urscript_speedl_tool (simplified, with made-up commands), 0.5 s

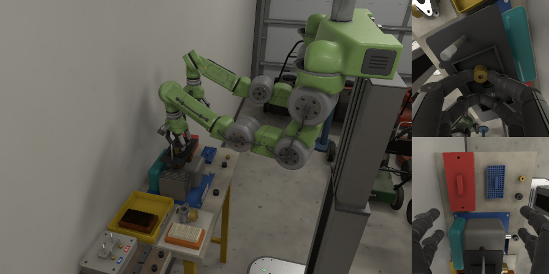R -52 661 1303, 0 100 0, 97 0 -26, 115, tips 18 -66 147, 18 65 147, -18 66 147, -18 -66 147. L -102 696 1087, 10 99 12, -75 -1 66, 13, tips 18 14 146, 18 -15 146, -18 -5 143, -18 5 143. Base. Camera 1771, 0 51 86, 100 0 0

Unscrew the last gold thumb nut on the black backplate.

right: speedl(in_tool([0.000, 0.000, 0.000, 0.00, 0.00, 0.00]), a=5)
right: rq_move(21)
right: set_thumb([0.000, 0.000, 0.000])
right: set_index([0.000, 0.000, 0.000])
right: set_middle([0.000, 0.000, 0.000])
right: set_ring([0.000, 0.000, 0.000])
left: speedl(in_tool([0.018, 0.029, -0.005, -0.35, 0.00, -2.20]), a=5)
left: rq_move(254)
left: set_thumb([0.000, 0.000, 0.000])
left: set_index([0.000, 0.000, 0.000])
left: set_middle([0.000, 0.000, 0.000])
left: set_ring([0.000, 0.000, 0.000])
set_base([0.000, 0.000, 0.000])
